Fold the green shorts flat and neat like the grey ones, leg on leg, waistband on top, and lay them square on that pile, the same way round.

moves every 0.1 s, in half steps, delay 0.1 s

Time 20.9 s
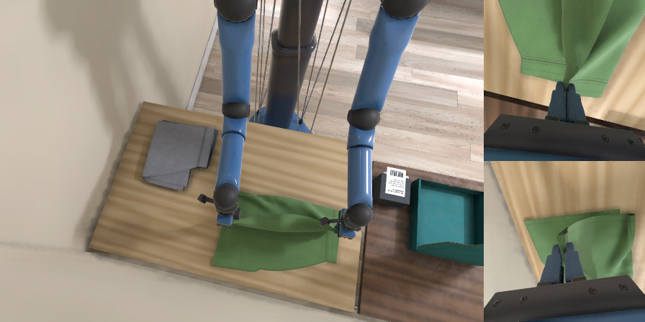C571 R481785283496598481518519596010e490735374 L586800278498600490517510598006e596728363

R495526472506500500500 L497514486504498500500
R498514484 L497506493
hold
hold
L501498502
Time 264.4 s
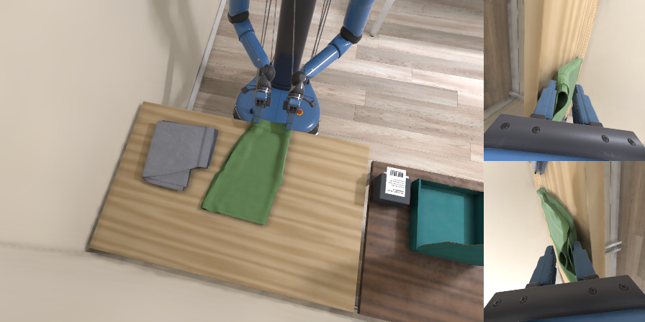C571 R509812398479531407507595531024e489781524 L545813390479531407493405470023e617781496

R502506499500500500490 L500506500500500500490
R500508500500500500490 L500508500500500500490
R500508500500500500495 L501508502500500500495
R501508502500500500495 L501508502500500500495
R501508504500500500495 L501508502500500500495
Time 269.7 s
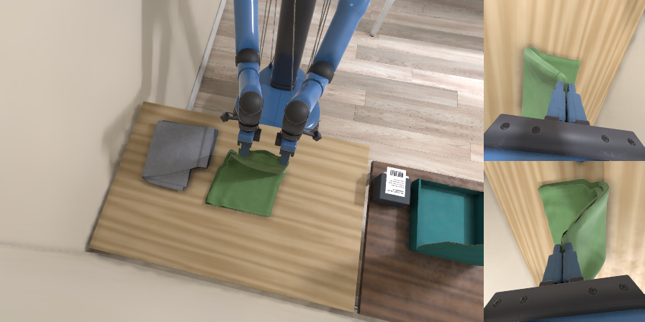C571 R497766342491592461520540589006e500751437 L532766334491592461480460411007e570750421

R491546467 L491546467
R494542474502500499500 L492540475501500502500
R497534482 L495532483501500502500
R499524486 L497524486500500500500
R500512494500500500500 L500514494
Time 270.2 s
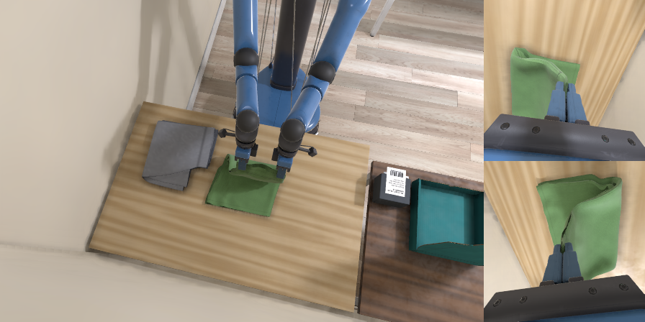C571 R495777334491593463521538590006e498745433 L531777326491593463480462410007e570745417

R500502500 L500504500500500500500
hold
hold
hold
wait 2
R497508493 L497506493
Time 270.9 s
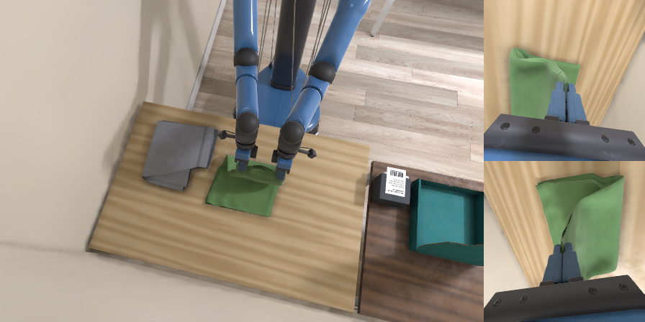C571 R495778333491593463521538590006e498745432 L530779325491593463479462410007e569745416

R496516484498500501500 L496516484496500501500
R495524476494500500500 L495524476494500500500
R493530471492500501500 L495530470494500500500
R492532469493500503500 L492532469493500503500
R493532471494500502500 L493532471493500503500
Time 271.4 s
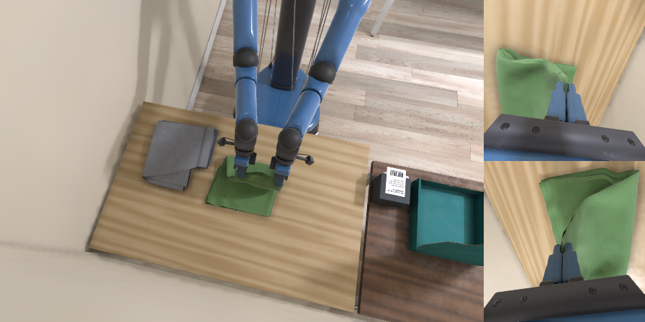C571 R493785327491591460520542589006e498743431 L529785319491591460480459411007e569742415

R495526476494500500500 L495524476494500500500
R495516483494500500500 L497516482496500500500
R498508490 L498508490496500501500
hold
R501498502 L501500502
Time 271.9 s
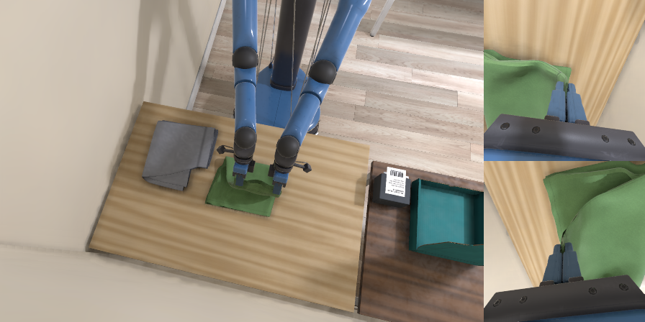C571 R492790322490589456520545587006e497739428 L528790314490589456480455413007e568738412

hold
hold
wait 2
L501496502
hold
hold
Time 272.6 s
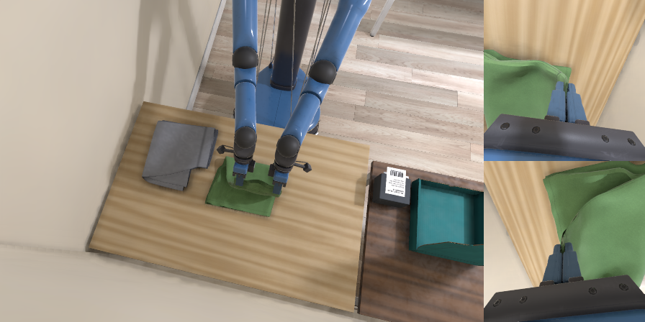C571 R492790322490589456520545587006e497739428 L528790314490589456480454413007e568739413

hold
R501498502
R501498504 L501500502 B501500500
R501500504 L500500504 B502500500
R502500506 L500500506 B503500500
R501498508 L501500508 B504500500
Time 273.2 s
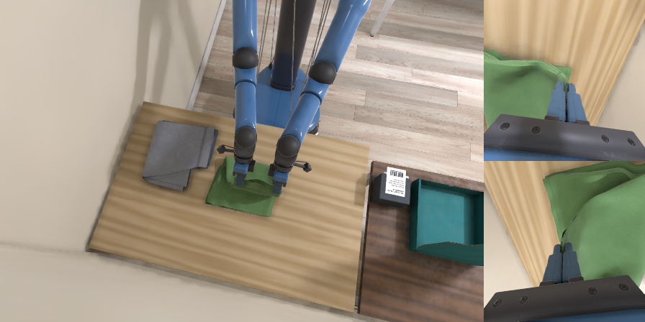C571 R492790323490589456520545587006e497740428 L528790314490589456480454413007e568739413

R502498510 L502498510 B505500500
R502500510 L503500512 B505500500
R503500512 L503500512 B506500500
R504498516 L503498514 B507500500
R504500516 L504498516 B508500499
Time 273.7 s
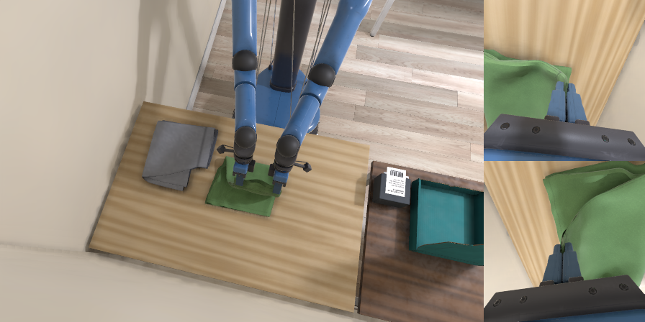C571 R492790323490589456520545587006e497744428 L528790314490589456480454413007e569743412

R504500516 L505500517 B509500499
R504500520 L504500520 B510500500
R504500522 L504500520 B510500501
R504500522 L504500522 B511500500
R507498523 L505498524 B512500500
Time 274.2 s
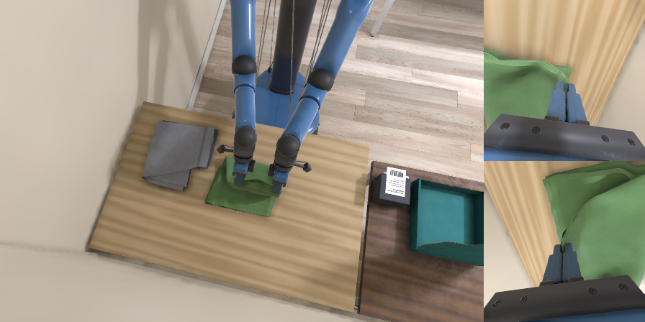C571 R492790323490589456520545587006e496750428 L528790314490589456480454413007e569749412

R508498525 L506500526 B512500500
R506500526 L506502526 B513500500
R506500526 L506500526 B514500500
R507500528 L507498528 B514500500
R507500528 L507500529 B514500500
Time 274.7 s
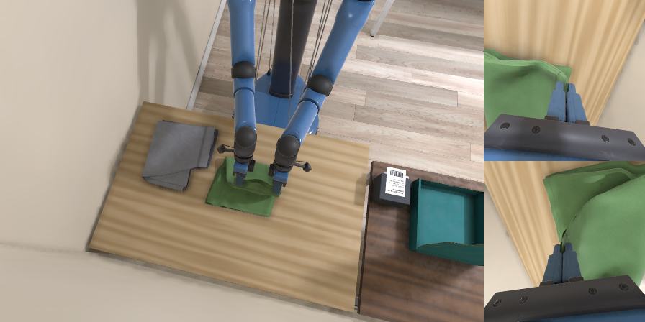C571 R492790323490589456520546587006e496756426 L528790314490589455480454413007e569756410

R507500529 L508500531 B515500500
R508498531 L508498531 B516501500
R506500532 L507500529 B516501499
R506500532 L507502529 B516500499
R508500531 L506500532 B517500500
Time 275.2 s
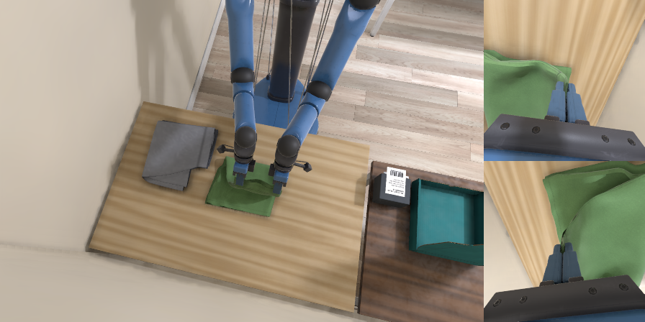C571 R492790323490589456520545587006e495762425 L528790314490589456480454413007e570762408

R506500532 L505498535 B517500500
R507500534 L507500534 B517500500
R509498533 L509498533 B517500500
R509500533 L509498533 B517500500
R509500533 L509500533 B517500500
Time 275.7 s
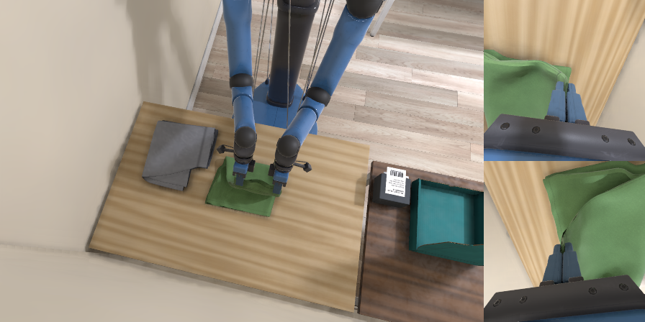C571 R492790322490589456520546587006e493767423 L528790314490589455480454413007e570767406

R507500534 L507500534 B516500500
R507500534 L507500534 B516500500
R506498532 L506500532 B517500500
R508498531 L508500531 B517500500
R507500529 L508500531 B516500500
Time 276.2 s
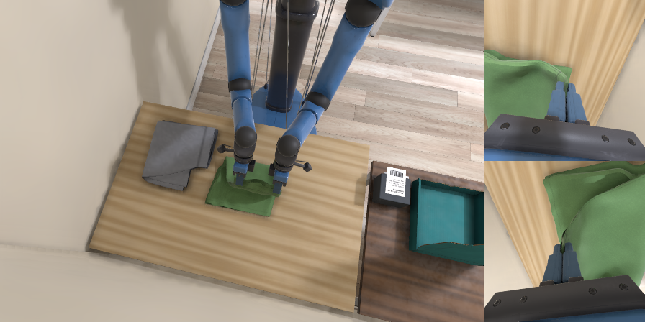C571 R492790323490589456520546587006e492772421 L528790315490589455480454413007e571772403

R508500531 L508500531 B516500500
R508498531 L506498532 B516500500
R505500530 L505498530 B515500500
R505500530 L507500529 B515500500
R507500529 L507500528 B514501500
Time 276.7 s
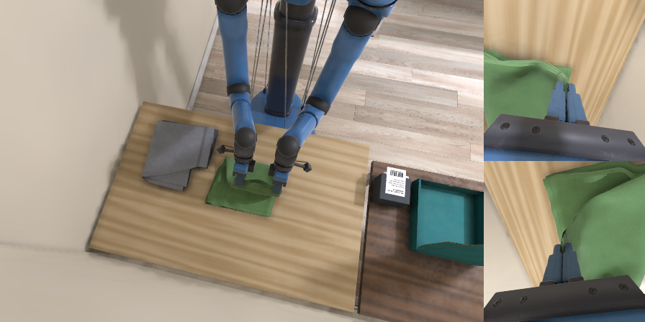C571 R492790322490589456520545587006e490775419 L528790315490589456480454413007e571775401

R508500527 L506500526 B514501500
R508498525 L506498526 B513500499
R505498524 L506498526 B513500500
R503500525 L505500524 B512500500
R504500522 L504500522 B511500500
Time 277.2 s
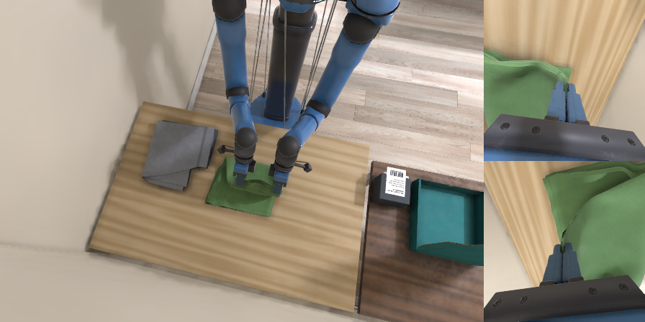C571 R492790322490589456520545587006e489777417 L528790314490589456480454413007e572777399

R504500520 L504500520 B510500500
R505498519 L505498519 B510500500
R505498519 L505498519 B509500500
R505500517 L505500517 B508500500
R503500514 L503500514 B507500500
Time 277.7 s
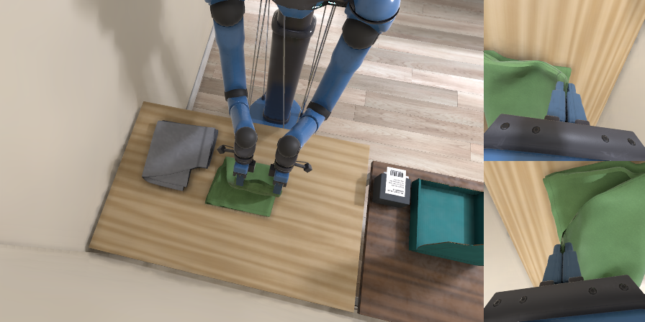C571 R492790322490589456520545587006e488779416 L528790314490589456480455413007e573779397

R503498512 L503498512500498500500 B507500500
R503498512 L503500512 B506500500
R502500510 L502500510 B505500500
R501500508 L501500508 B504500500
R500498506 L500498506 B503500500
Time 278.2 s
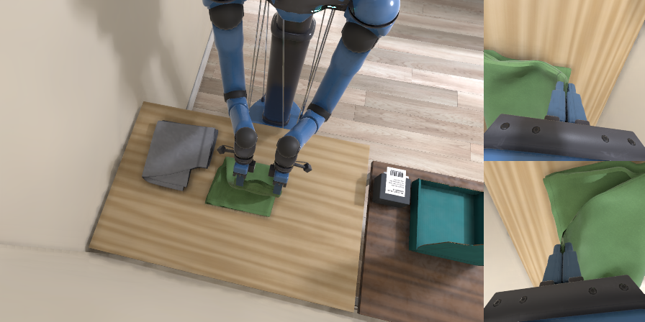C571 R492790322490589456520545587006e487780415 L528790314490589456481454413007e573780396

R501498504 L501498504
L501498504 B501500500
R501500502
R501500502
hold
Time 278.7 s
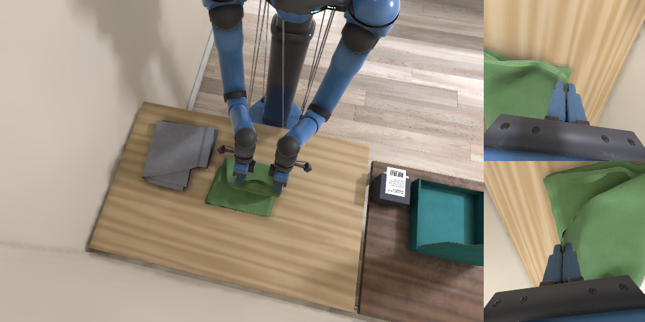C571 R492790322490589456520545587006e487780415 L528790314490589456481454413007e573780396

hold
R500504494502500499500 L500504494502500499500
R499510487506500498500 L499510487506500498500
R497516482508500499500 L497516482508500499500
R496520478510500498500 L497520475510500498500
R495522472514500497500 L497524471514500497500
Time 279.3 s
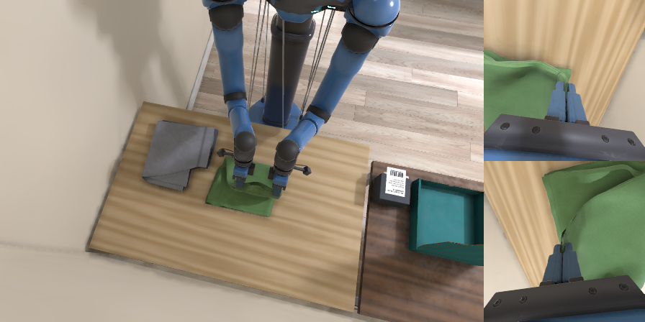C571 R492792320490591459520542588006e487779412 L528792312491591459480458411007e572779393

R496526469516500496500 L496526469516500496500
R496528467516500496500 L496528467516500496500
R496528467516500496500 L493528466516502498500
R494526468516500496500 L493526466516502496500
R494526468516500496500 L494526468516500496500
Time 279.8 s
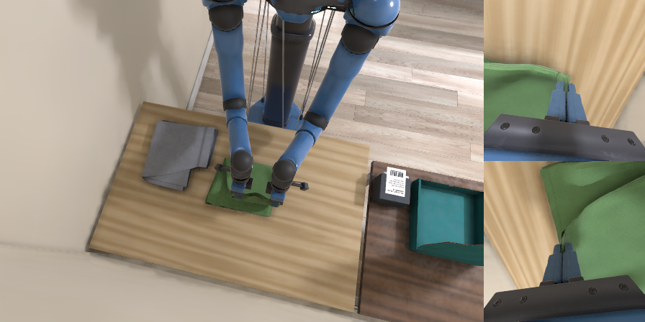C571 R491800311493596473522528593006e487775400 L526800303494596473478472406007e568775382

R494526468516500496500 L494526468514500497500
R494526468516500496500 L493526466514500497500
R493526466516500496500 L491526467516500498500
R491526465516500496500 L491526467516500498500
R491526467516500496500 L494526468516500496500
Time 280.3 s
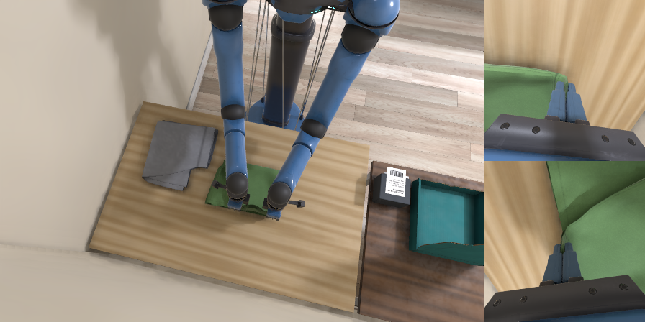C571 R489808302497599488522512597005e486767387 L524808294497599488478487403007e563767370

R494524468516500496500 L494524468517500495500
R493520471516500496500 L493520471516500496500
R494518474516500496500 L494518474514500497500
R497512482514500497500 L495514483512500497500
R497506488510500498500 L497508488510500498500
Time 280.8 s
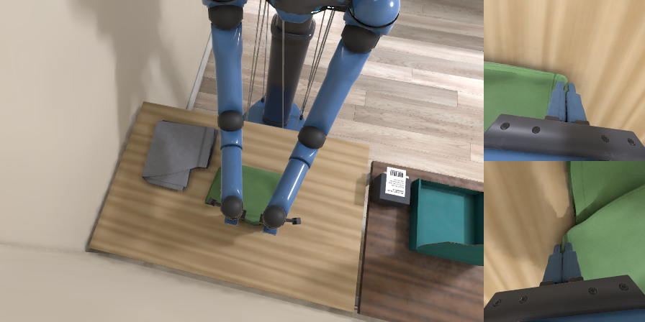C571 R487815293501600504522496597005e484752371 L523815285501600504477504403006e557753355

hold
R500500500
L501498502500500500500
hold
L500500500
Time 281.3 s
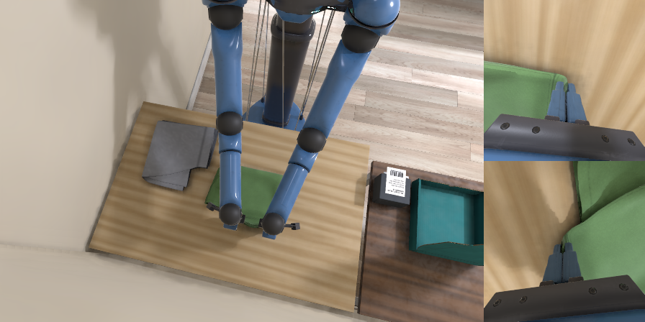C571 R486816292502600508522491597005e484747366 L522816284502600508477508403006e556747350

hold
hold
L500500500
R502500499
hold
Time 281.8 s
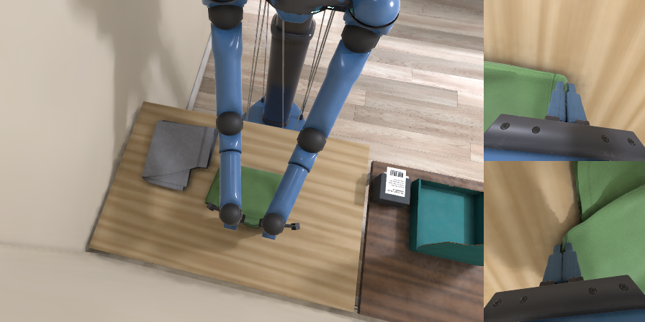C571 R486816292502600508522491597005e484747366 L522816284502600508477509403006e556747350

hold
hold
R499500496 L500500496498500501500
R497498493496500500500 L499500492496500501500
R496498491 L498500490496500501500
R497500493496500501520 L498498490496500501519
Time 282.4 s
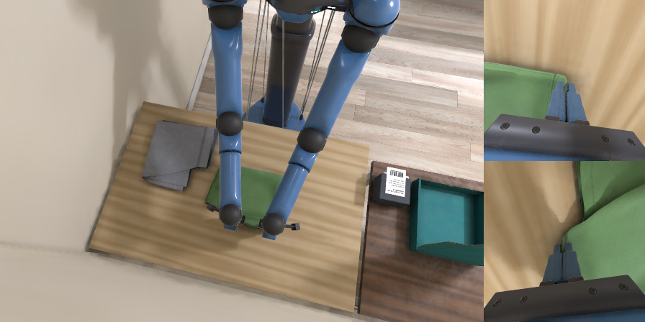C571 R486816291502600507522493597005e484746366 L522816283502600507477507403006e556747350

R499498492 L499498492
R500500494498500501540 L498498494498500501539
R500496494 L499496496
R499494496500500500540 L499494496500500500540
R499492498500500500528 L499490498500500500528
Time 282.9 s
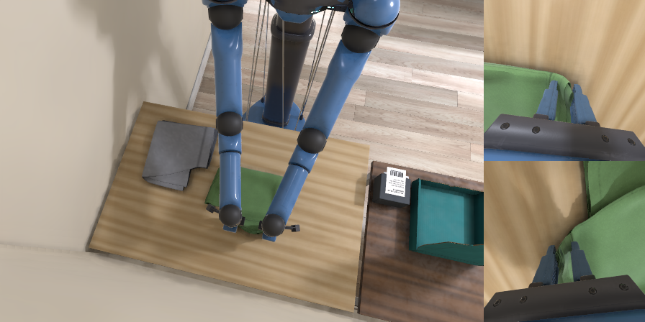C571 R486815289501600505522495597032e484745365 L522816281501600505477505403032e555746349

R500488500 L500488500
R501478502 L501480502
R501470504 L501470504
R503460512 L503460512
R504452520 L504452520
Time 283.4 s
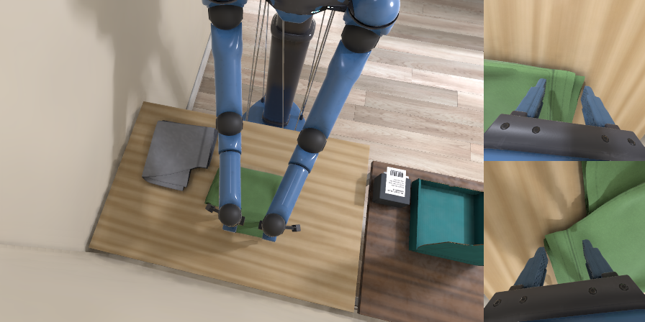C571 R486811289501600505522495597060e484746366 L522811280501600505477505403060e556747350

R507446529 L506446532
R508448538 L508448536
R507468528 L506468526
R502490510
hold
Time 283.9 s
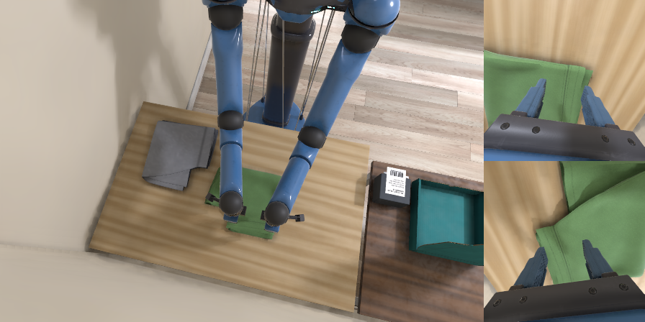C571 R487798296501600504522496597060e484753372 L523798287501600504477504403060e558754355

R499500498502500499500
hold
hold
hold
L501498502
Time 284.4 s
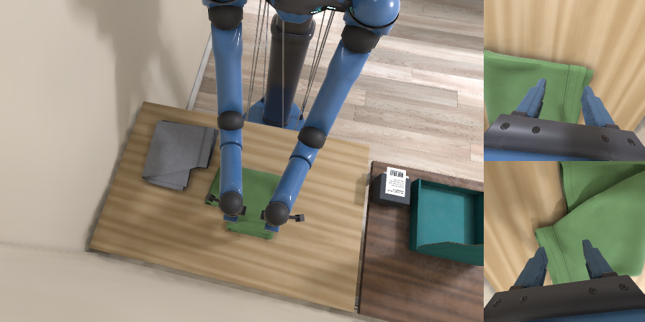C571 R487798296501600505522495597060e484753371 L523798287501600505477505403060e558754355

L500498500
hold
hold
hold
R501498502500506500500 L507498502
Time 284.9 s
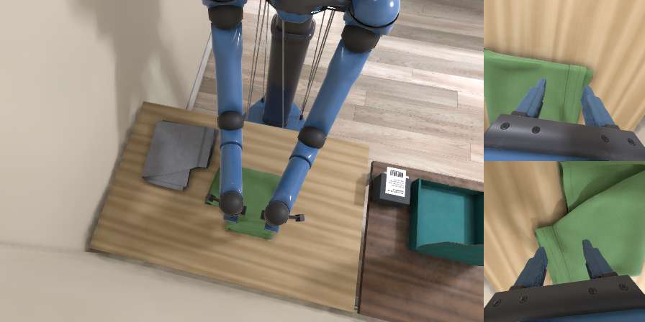C571 R487798296501600505522495597060e484753371 L523798287501600505477505403060e558754355

R501498504498512501500 L513496501497500499503
R500498506496518501500 L524494501494502500500
R501496508496524501503 L530492501494502502500
R502498510496528500500 L535492501494502502500
R504498511496532500500 L537492502492504501494
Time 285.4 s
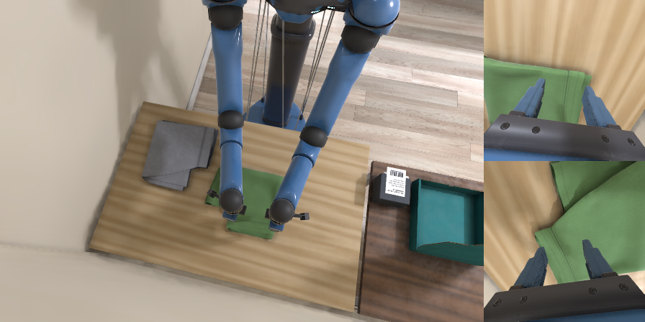C571 R487798297501600503535497593060e484755373 L528797288500600502477502403063e560757357

R504498511496532501500 L537490502490504502500
R504498511496532501495 L536490503492502501500
R505498513496532500500 L536492505492502501500
R507500512496532500500 L536492503492502501500
R507498512496534501505 L534492504492504501500
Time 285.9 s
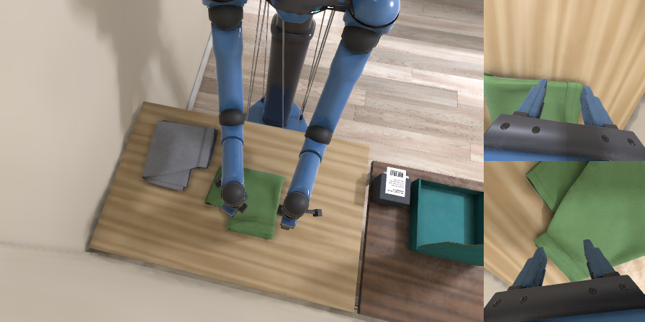C571 R489797300501600498562501578063e485760378 L538795288499600493474493404057e566763362

R508498514496534501500 L534492504492504501500
R510500513494532500500 L534492504492502501503
R510500513494532500500 L532492505492502501497
R508500514496532500500 L532490505492504501500
R510500515497532499503 L530492505494504500500
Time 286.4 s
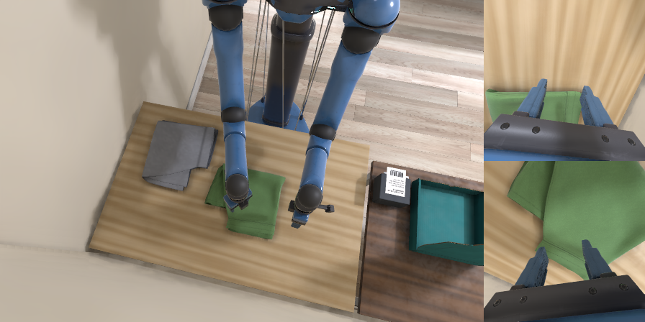C571 R491797303499600493584505554058e486764383 L547793289497599485471485405057e572768367

R512500515497532497500 L528492506494504500500
R512500515497532497500 L530492505494504500492
R515502518497532497495 L531490507494504500500
R518502519496534495494 L530492510494504500500
R518502519496534495500 L527492509494504500500
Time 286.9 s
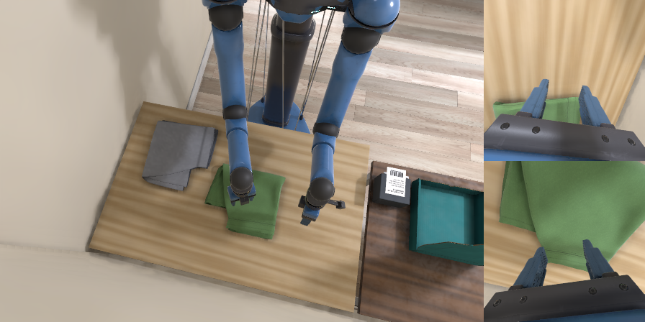C571 R494798308498599490597504526061e488767388 L556790291495598479468479408052e576771371

R519502516495532498504 L525492509494504500500
R519502516495530498500 L524492508494504500500
R520502518497532497500 L523492508494504500503
R521502520497534497500 L521494509494504500500
R521502520497534497500 L520494507494504500500
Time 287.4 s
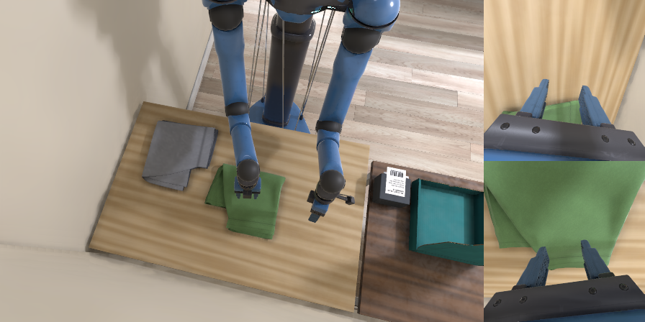C571 R500798312498599486600501494055e490771393 L563788293494596473464473411052e580774376

R520502518497532497503 L518494508494504500500
R522502517499532496500 L516496507495504498495
R521504520498532494495 L516496507496504500500
R523504519498530494494 L514494508496504500500
R525504520498532494500 L514494508496504500500
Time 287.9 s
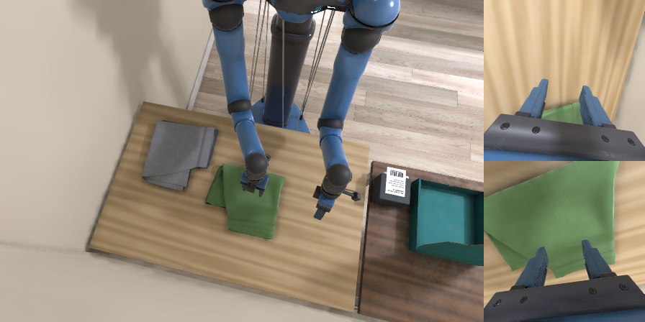C571 R506799318496599484593497463058e492773398 L568787295493595468460468414049e582776379

R526504522498534494504 L514496508496504500500
R526506522500532494500 L512496508496502500500
R523506521500532494500 L510496509496502500500
R523506519498532494500 L509496507496504500500
R524506518498532494500 L509496507496504500503
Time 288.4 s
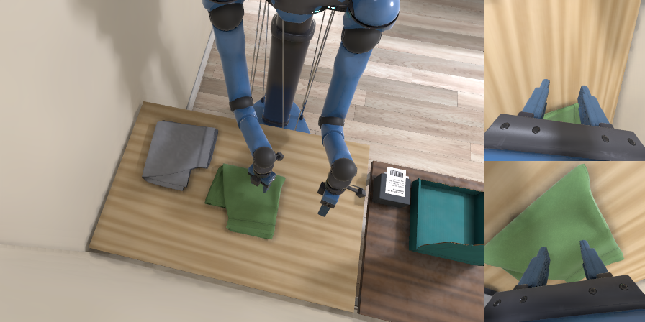C571 R513801323497599484576492436052e493775403 L571786297492593464458464417049e584777383

R524506518498532494500 L507496508496504500500
R521506520499532496503 L507498506496504500500
R520506518500532496500 L506498504496502500496
R519506516500534494500 L506496504496502500500
R519506516500534494500 L504496505
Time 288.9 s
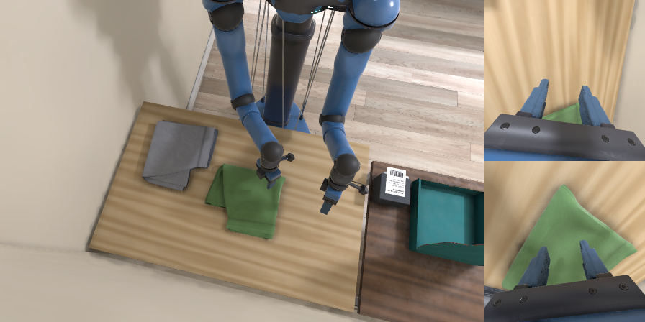C571 R519802328496599483552488416052e495776406 L573785299491591460455461420052e585778386

R519506516500532494497 L504498505499502498507
R517506515500532496500 L504498505
R517508515500532496500 L503498503498502501500
R517508515502532493500 L501498504498502501500
R517508515502532493500 L501498504497502499500
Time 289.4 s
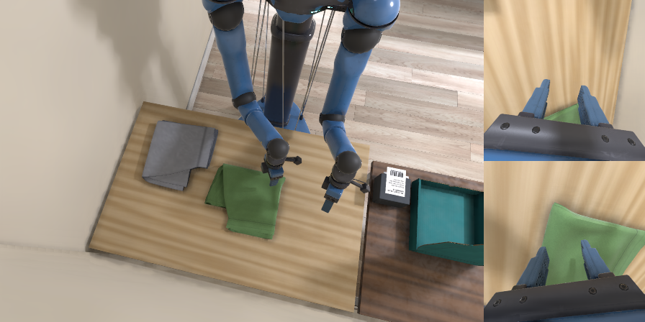C571 R524804332496599484522486404050e496777409 L574784300491591459453460421049e585779388

R516506513500532496500 L501496504497502499500
R513506512500532496500
R511506511500528496500 L501498502500502500500
R510506509500524496500 L501498502
R509504507500520496500 L501498502497502499500
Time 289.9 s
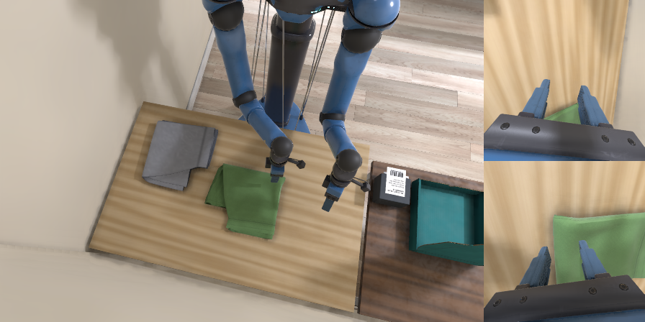C571 R528806336496599486492486401049e497778411 L575784301490590458451459423049e585779389

R507504506499514496500
R501502504499508498500 L501500502
hold
hold
hold
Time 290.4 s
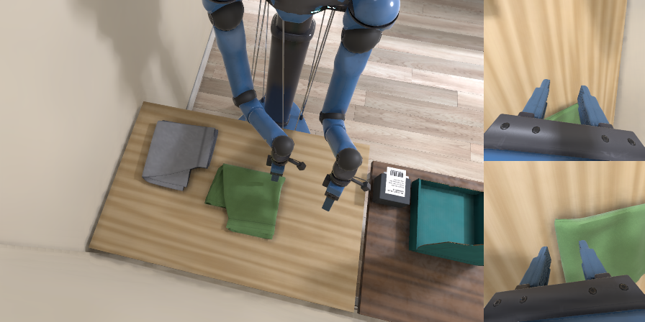C571 R529807337497599486480486403049e497778412 L575784301491590457451458424049e585780389

hold
R500506500
R500512500
R501518502
R500524500
R500530500502502499500
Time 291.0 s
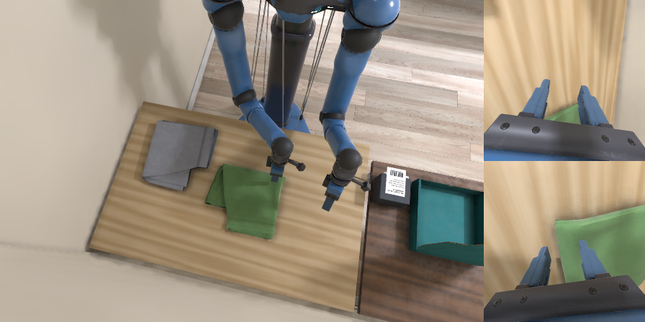C571 R529811337497599487480486403049e496778412 L575784301491590457451458424049e585780389

R500532500
R499528498
R500524500
R500520500
R500514500502500499500
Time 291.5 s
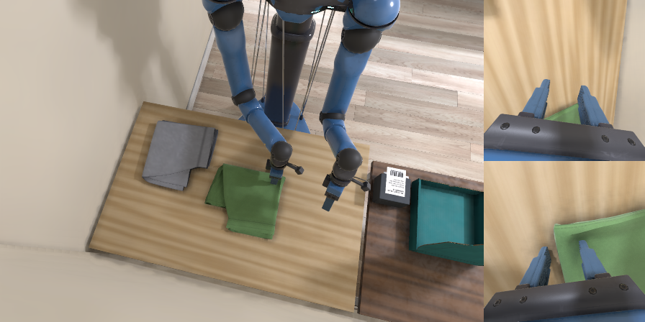C571 R529818337497599488479487403049e495779414 L575784301491590457451458424049e585780389

R500508500
hold
hold
R500502500500500500494
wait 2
R500502500500500500504
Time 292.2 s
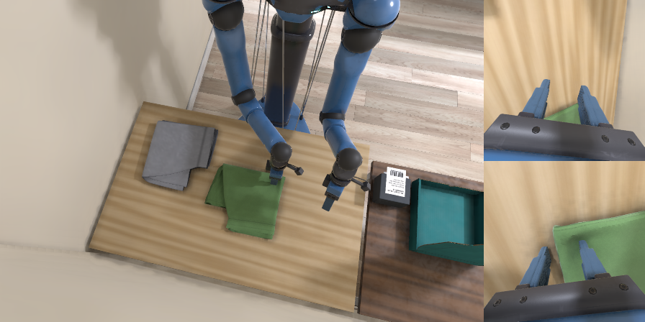C571 R529820337498599488479488403049e495779414 L575784301491590457451458424049e585780389

hold
R499502503
R499502503502500499494
hold
R500502500501500502494
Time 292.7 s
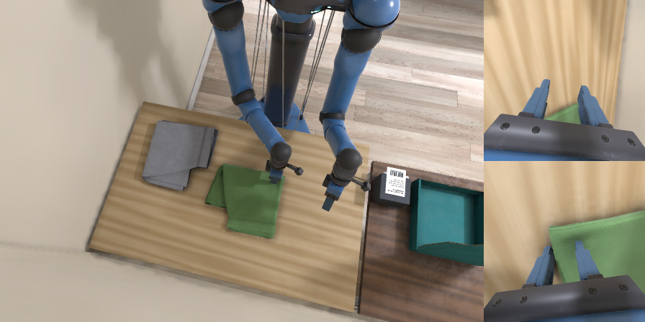C571 R529820337498599488479488403037e495779414 L575784301491590457451458424049e585780389

R499502498
R499504496498500501492
R498504494
R498504494500500500494
R499504492498500501500
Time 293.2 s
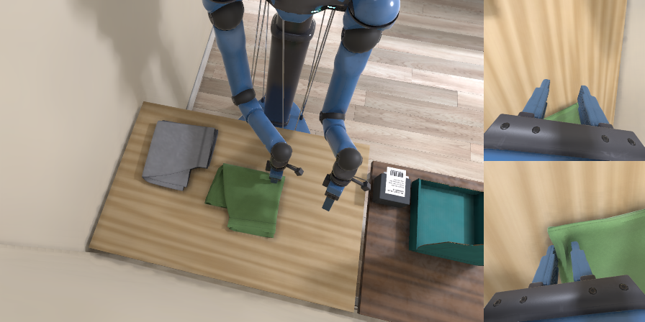C571 R529819336497599486479486403021e495779413 L575783301491590457451458424049e585780389

R499506492498500501493
R497506493
R497506493498500501493
R498506494
R498508494498500501494
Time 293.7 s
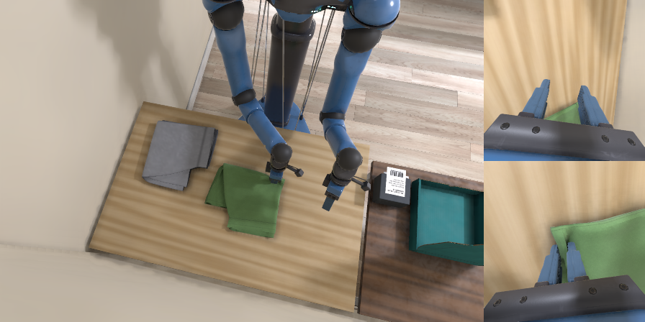C571 R529819334496599484479484404015e496778413 L575783301490590457451458424049e585780389

R497508493
R497508493
R497508493500500500500
R498508494500500500494
hold
